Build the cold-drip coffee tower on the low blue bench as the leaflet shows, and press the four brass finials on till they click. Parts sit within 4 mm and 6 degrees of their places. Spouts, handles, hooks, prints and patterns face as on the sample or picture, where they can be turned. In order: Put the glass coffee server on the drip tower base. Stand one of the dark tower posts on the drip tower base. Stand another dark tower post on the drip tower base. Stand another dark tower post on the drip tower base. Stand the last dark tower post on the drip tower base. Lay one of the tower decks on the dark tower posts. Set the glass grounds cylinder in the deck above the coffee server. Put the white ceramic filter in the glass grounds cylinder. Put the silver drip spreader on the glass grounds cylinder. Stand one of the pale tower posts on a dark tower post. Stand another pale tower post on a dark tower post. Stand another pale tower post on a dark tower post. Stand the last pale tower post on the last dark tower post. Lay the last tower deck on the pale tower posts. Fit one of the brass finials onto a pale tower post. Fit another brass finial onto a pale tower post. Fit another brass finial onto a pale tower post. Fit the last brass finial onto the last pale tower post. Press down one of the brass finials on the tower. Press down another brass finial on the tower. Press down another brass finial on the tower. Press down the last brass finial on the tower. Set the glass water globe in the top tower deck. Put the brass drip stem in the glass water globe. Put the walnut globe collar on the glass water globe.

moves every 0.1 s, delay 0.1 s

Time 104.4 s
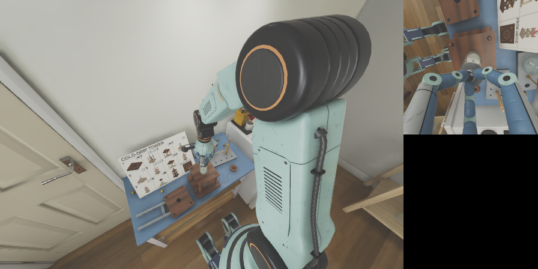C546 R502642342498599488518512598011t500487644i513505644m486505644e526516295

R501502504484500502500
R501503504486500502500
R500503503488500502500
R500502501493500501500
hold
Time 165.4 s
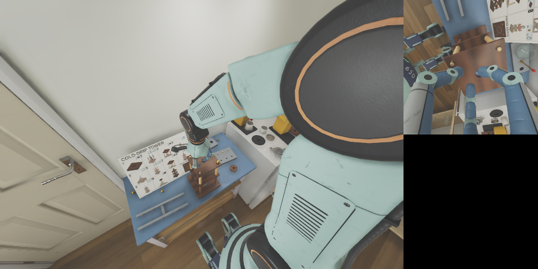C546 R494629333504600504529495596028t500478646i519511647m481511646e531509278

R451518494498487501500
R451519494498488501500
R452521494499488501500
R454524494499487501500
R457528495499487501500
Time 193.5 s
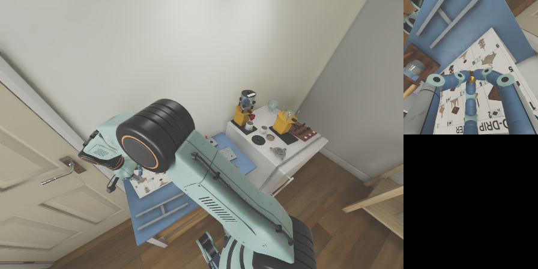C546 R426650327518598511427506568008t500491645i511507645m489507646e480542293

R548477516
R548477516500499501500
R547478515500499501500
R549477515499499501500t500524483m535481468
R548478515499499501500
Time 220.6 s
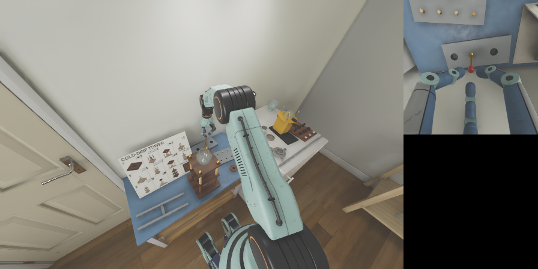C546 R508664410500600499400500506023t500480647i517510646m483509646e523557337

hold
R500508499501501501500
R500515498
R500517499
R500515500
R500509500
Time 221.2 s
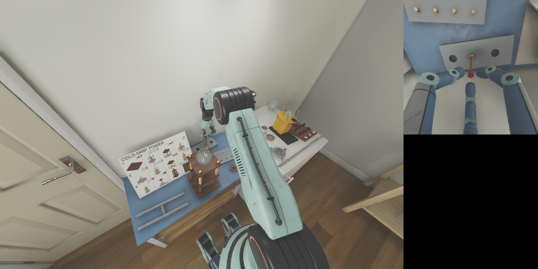C546 R507669410499600500400499507023t500480647i517510646m483509646e523559338

hold
hold
hold
Rt500505500i496498500m504498500
hold
Rt500506500m504498500
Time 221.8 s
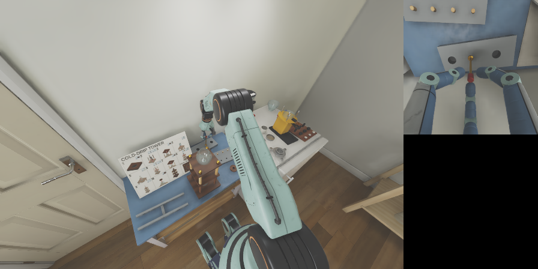C546 R507671410499600500400499507022t500481647i516509646m483509646e523560339

Rt500505500i496498500m504498500
Rt500505500i496498500m504498500
Rt500505500i496498500m504498500
Rt500506500i496498500m504498500
Rt500504498i496497498m505497498
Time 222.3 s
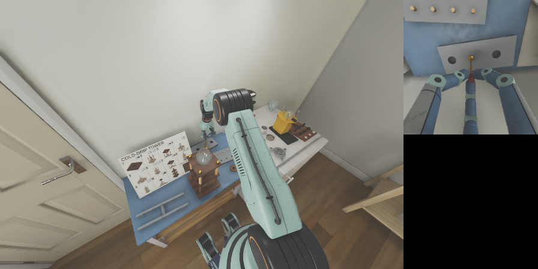C546 R507671410499600500400499507008t500489647i511507647m489506647e523560339

Rt500510494i487492492m513492492
Rt500516489i480488485m521487484
Rt500517489i478487484m522487483
hold
Ri479488485m521488485
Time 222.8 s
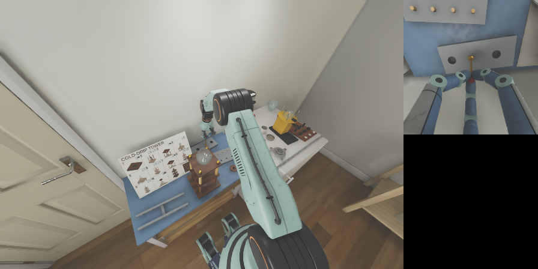C546 R507671410499600500400499507005t500491646i509506646m490506646e523560339

hold
hold
R500490500
R500479499
R500470493
R499466485500501500500
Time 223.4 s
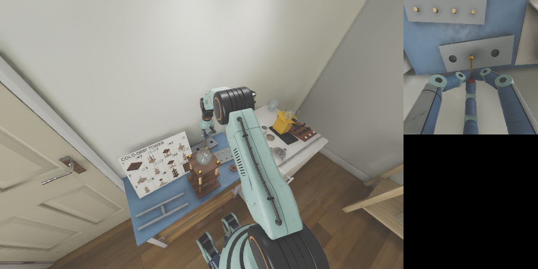C546 R507666410499600500400499507004t500491646i510505646m491506646e523557337

R498461478
R497458472500501500500
R497458469499501500500
R498458468499502500500
R498459467
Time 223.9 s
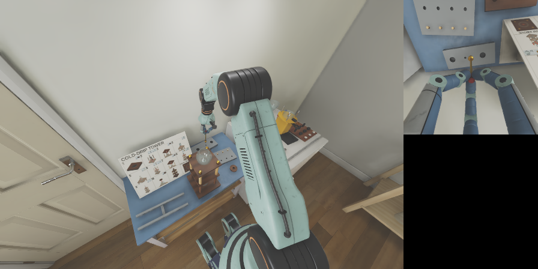C546 R506645397499600501400499509004t500491646i510505646m491506646e524538324

R497459467499501499500
R497459467499501499500
R497459468499502500500
R498459468
R498459467499501500500
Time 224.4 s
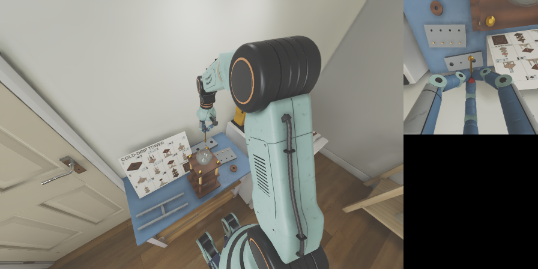C546 R505623379499600501401499512004t500491646i510505646m491506646e526521304

R497459467499502500500
R497459468
R497459467499501500500
R497460466499501500500
R497461465499502500500
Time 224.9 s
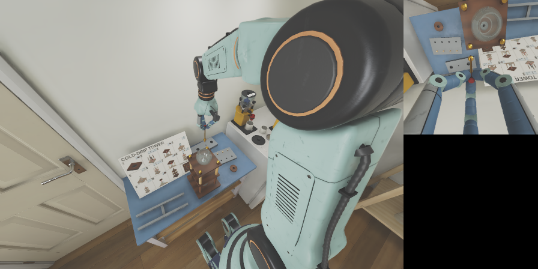C546 R503601361499600501401499514004t500491646i510505646m491506646e532510283

R497465465
R498475468499501500500
R498488473499501500500
R498504484
R498514493
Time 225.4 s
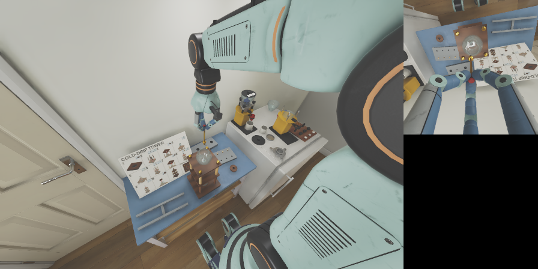C546 R502586344499600500401499517004t500491646i510505646m491506646e538506266

R499512498
hold
hold
hold
R501511499
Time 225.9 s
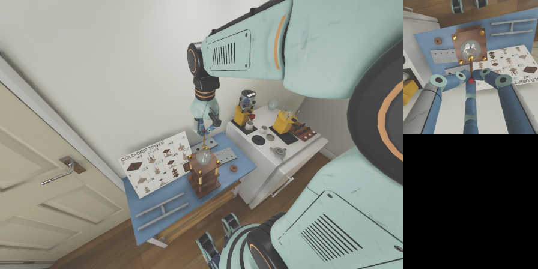C546 R501590342499600500401499517004t500491646i510505646m491506646e539506266

R501522499
R501529500
R501532500
R500531500
R500526500
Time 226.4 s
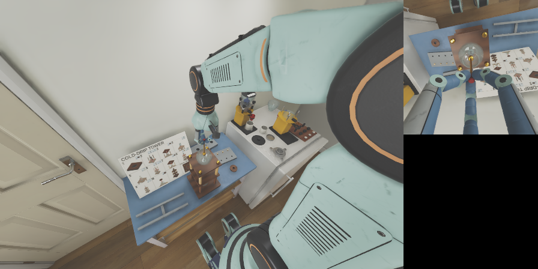C546 R502603341499600499401500517004t500491646i510506646m491506646e537507269

R500519499
R500512500
R500509500
R500509500
R500510500
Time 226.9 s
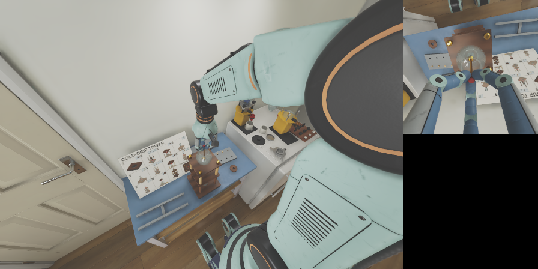C546 R502612341499600500401499517004t500491646i510506646m491506646e535507272

R501510500
R501506500t500516491i478489484
hold
hold
Rt500508495i489494493m511493493
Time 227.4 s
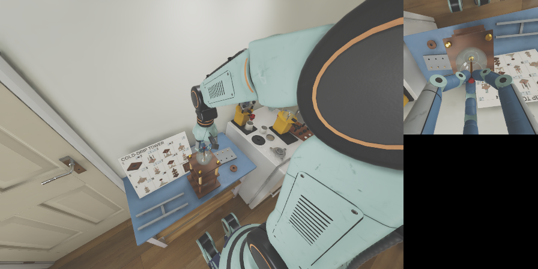C546 R502615341499600500401499517004t500491646i509506646m490505646e535508274

Rt500500499i500499500m501500500
Rt500498500i502501500m498501500
Rt500496500i503502500m497502500
Rt500491500i507504500m493504500
Rt500491500i507505500m493504500
Rt500494500i504503500m496503500
